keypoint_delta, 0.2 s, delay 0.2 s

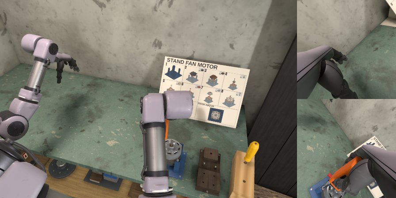R 55 563 520, 4 100 2, -20 -1 98, 34, tips 27 22 124, 23 73 126, 5 70 125, -13 67 120, -32 67 110. L -375 574 856, 0 100 0, -44 0 -90, 96, tips 15 12 123, 26 -105 124, 5 -106 125, -16 -106 122, -40 -102 103. Base. Camera 810, 1 64 77, 100 -2 0

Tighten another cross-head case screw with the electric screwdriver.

R501497500497501515501501485t495536487i498477493m499490496r500499500l500500500 L500500500 B500500500
